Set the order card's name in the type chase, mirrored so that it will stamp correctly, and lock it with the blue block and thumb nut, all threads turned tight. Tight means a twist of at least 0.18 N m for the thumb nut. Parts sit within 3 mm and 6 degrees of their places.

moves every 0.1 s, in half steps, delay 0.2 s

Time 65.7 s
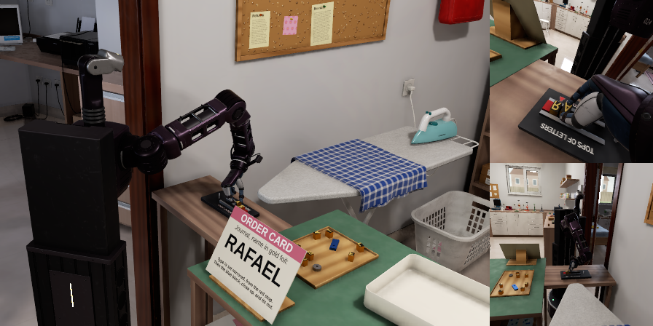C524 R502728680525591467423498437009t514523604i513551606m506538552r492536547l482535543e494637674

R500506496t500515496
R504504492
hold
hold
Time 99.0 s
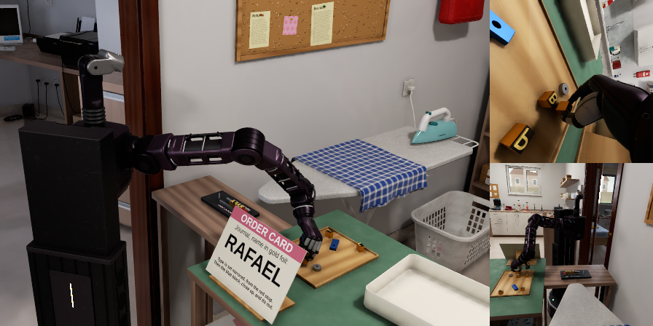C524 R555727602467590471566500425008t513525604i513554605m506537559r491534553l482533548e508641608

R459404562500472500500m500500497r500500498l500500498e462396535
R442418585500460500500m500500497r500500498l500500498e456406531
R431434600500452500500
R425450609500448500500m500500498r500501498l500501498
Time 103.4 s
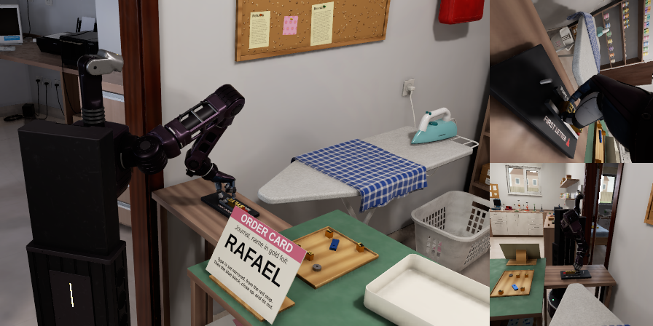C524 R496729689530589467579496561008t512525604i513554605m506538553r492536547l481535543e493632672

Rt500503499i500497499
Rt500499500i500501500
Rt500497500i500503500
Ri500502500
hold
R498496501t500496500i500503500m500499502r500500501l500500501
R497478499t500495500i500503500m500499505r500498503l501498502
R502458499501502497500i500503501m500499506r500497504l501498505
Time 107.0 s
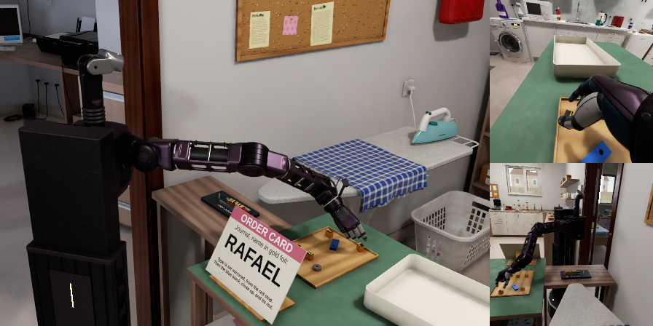C524 R601726623555582517529500404020t513517605i513562606m506536562r492534555l482532550e513661617

hold
hold
hold
hold
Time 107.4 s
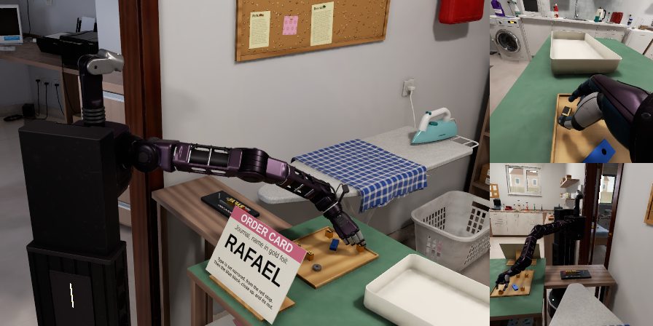C524 R601728623555582517529500404020t513517605i513562606m506536562r492534555l482532550e513663616

R496496501
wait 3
R496506501
R496514500
R497518499
R497514499t500506500i500494500
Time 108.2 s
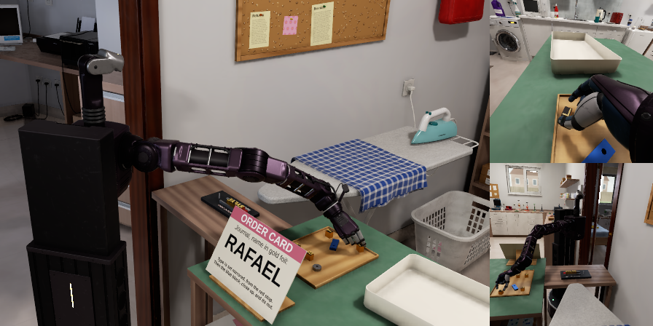C524 R600729623555582517529500404020t513517605i513562606m506536562r492534555l482532550e513664616

R496510501500500500500
Rt500505500i500494500
R496500501t500505500i500494500
Rt499504500i500494500
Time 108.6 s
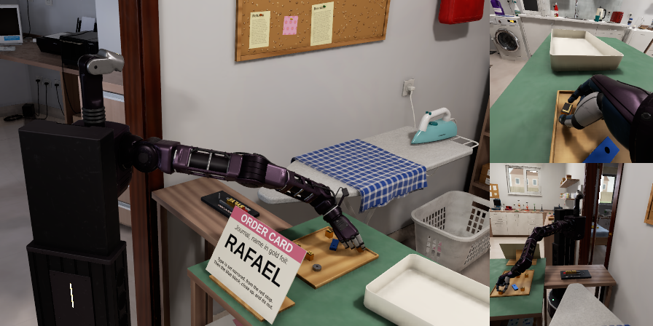C524 R601732623555582517528500404013t513522605i513557606m506536562r492534555l482532550e512668616

Rt500502500i500498500
Rt500505498i501493498l500501499
Rt501510497i502489496m500500498r500500498l500500498
Rt501514496i502485495m500500497
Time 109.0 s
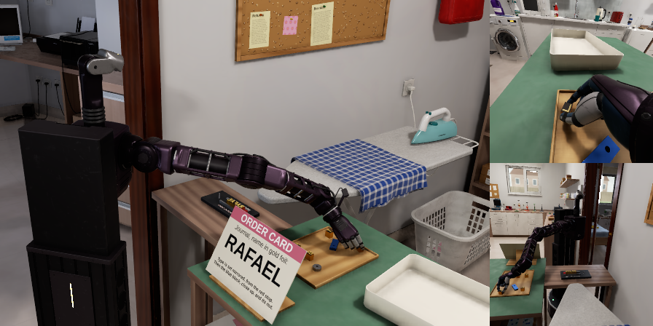C524 R601732623555582517528500404009t513524605i513554606m506536562r492534555l482533550e512668616

Rt501514496r500500498l501500498
R496488500t501515496m500500497r500500498l501500498
R496468500r500500498
R493440509500494500500m500500497r500500498l500500498
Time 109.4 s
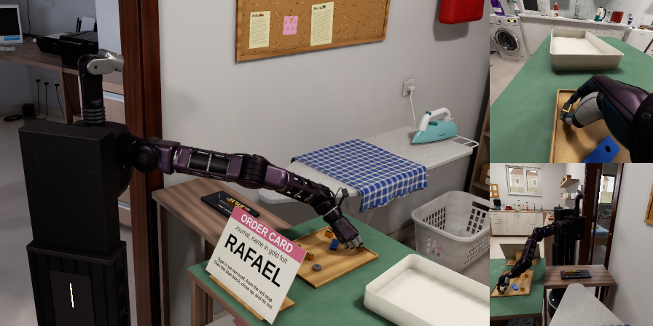C524 R600732623555582517528500404008t513524605i513552605m506537559r492534553l483533548e512667616

R485416523500486500500
R469410543500470500500m500500497r500500498l500500498
R447424564500454500500
R427446580499440503500m500500498r500500498l500501498e469394497
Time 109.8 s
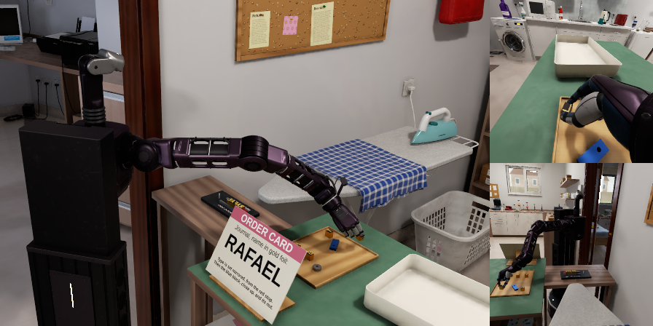C524 R598718628554582522538500407008t513524605i513553606m506537556r492534551l482533546e512647620

R417464586499434503500e468430461
R411474588501432502500e471464428
R403482589503432501500m500501499r499501499l500501499e476492411
R400486586502434499500e479510414
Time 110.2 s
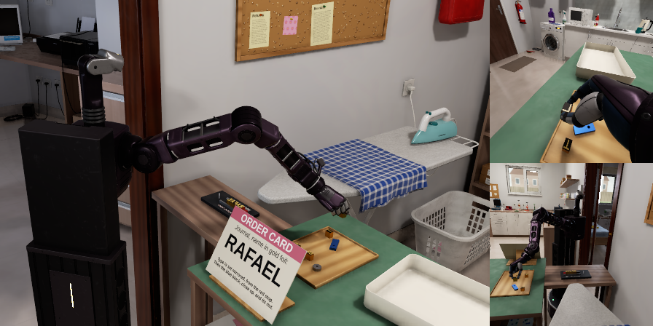C524 R583710644539582541572500431008t513524605i513553606m506537554r492534549l482534544e505631613

R395490586500434500500e482522423
R390494583500434500500e486520444
R387498580500436500500r500501499l500501500e487508464
R387500576502440499500e491502482
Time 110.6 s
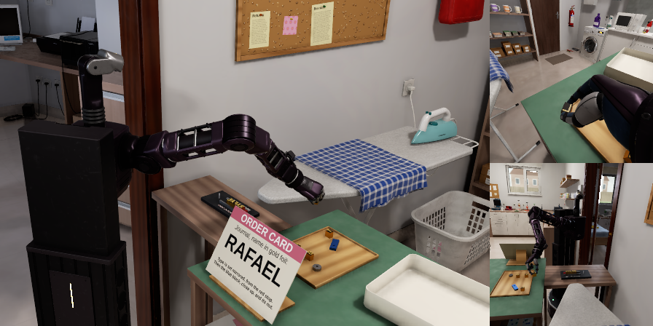C524 R562708660518582554595501467008t513524605i513553606m506538553r491535548l482534543e501633598

R384502573502442499500
R383504569500442500500
R379508566500444500500
R379512564502446499500
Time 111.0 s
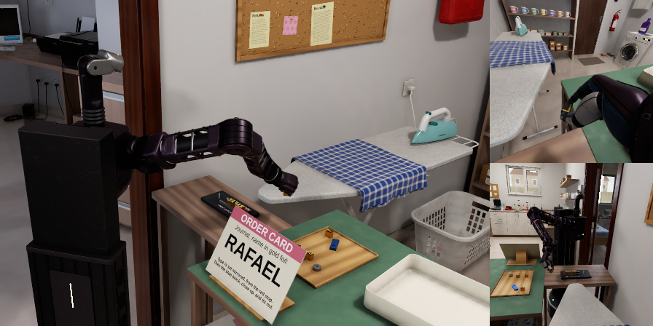C524 R539709673496582557600501506008t513524605i513553606m506538553r491535547l482535543e500633595

R378514562502448499500
R378518558500450500500
R383522552500454500500
R393528546501460502500
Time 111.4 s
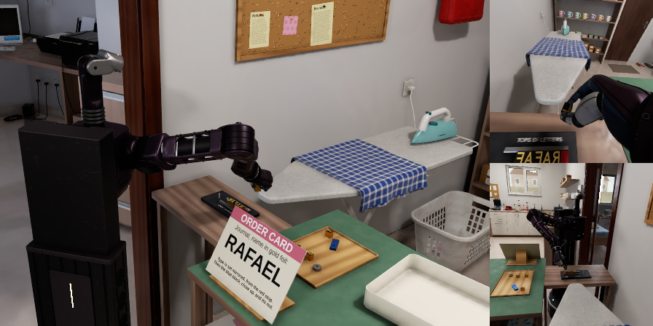C524 R515711684477582553592500539008t513524605i513553606m506538553r491535547l482535543e503637597

R411530537503466501500
R433532527500476500500
R455534517500484500500
R476528509500492500500
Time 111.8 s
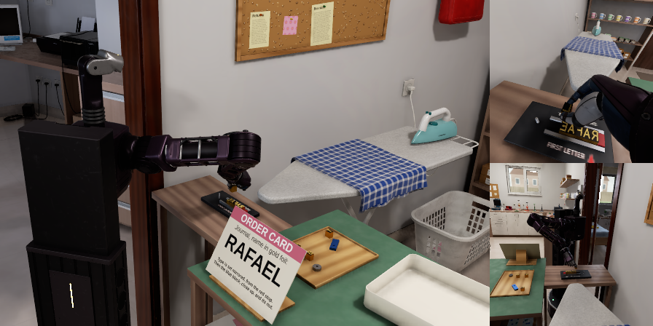C524 R497717691466582546581500559008t513524605i513553606m506538553r491535547l482535543e507646602

R491514503
hold
hold
hold
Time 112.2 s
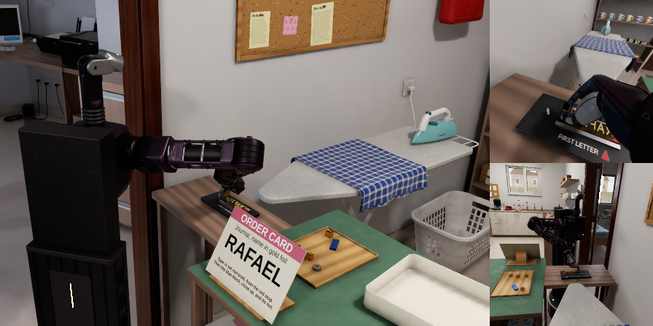C524 R494721692464582545578500562008t513524605i513553606m506538553r491535547l482535543e509649604

hold
hold
R501502502
Rt502514496r500501500
R498500501
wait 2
R501508502
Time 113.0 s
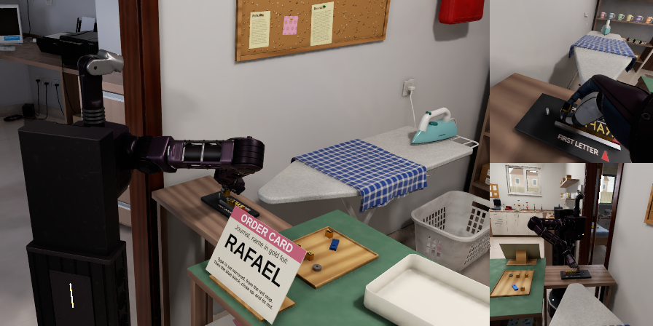C524 R494721692464582545578500562008t513524605i513553606m506538553r491536547l482535543e509649604

R501518502502502499500
R501524502
R498524501
R498522501
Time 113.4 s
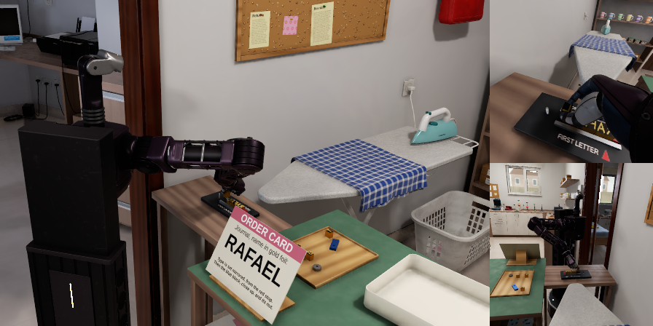C524 R494724692464581546579500562008t513524605i513553606m506538553r491536547l482535543e509652605

R498518501
R500514500
R499510498
R502508495
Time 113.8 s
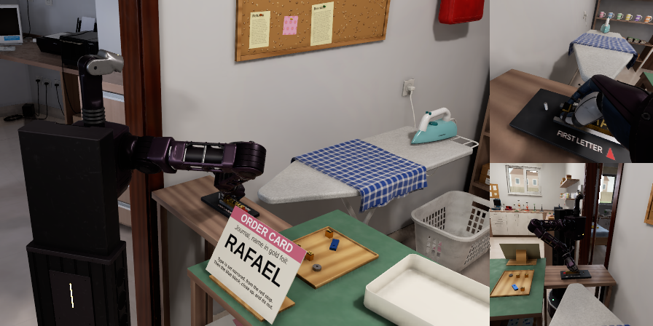C524 R494728692464581546579500561008t513524605i513553606m506538553r491536547l482535543e510654606

R502504495
R503502497
hold
R500500500
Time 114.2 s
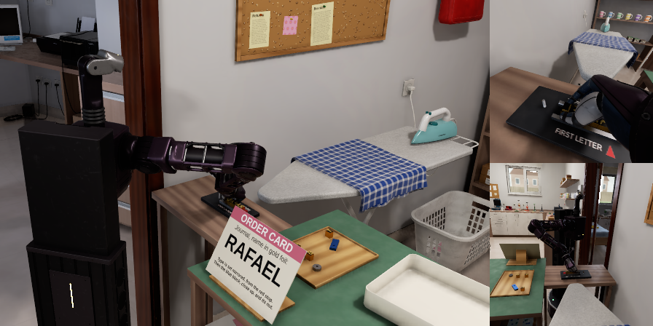C524 R495729691465581546579500561008t513524605i513553606m506538553r491536547l482535543e510654606

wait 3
Rt500507498i501493498
Rt499500500i500499500
Rt500498500i500502500
Rt500496500i500504500
Rt500495500i500507500m500500502r500500501l500500501
Ri500505500m500500503r500500503l500498504
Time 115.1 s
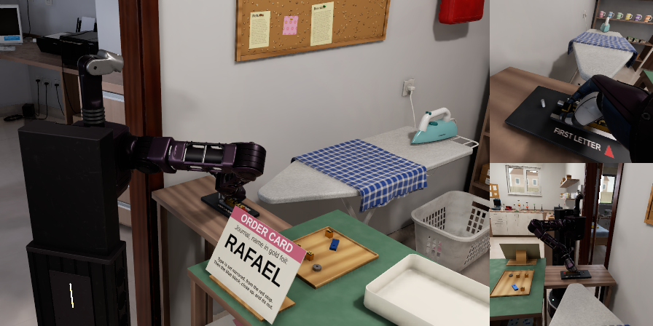C524 R495729691465581546579500561012t514522605i513554606m506538553r491536547l482535543e510654606

Rt499499500m500500505r500498505l500499503
Rm499500505r500499503l501498505
R496488501t499499500i500502500m499500505r500498503
R496466501m500499503r500499503
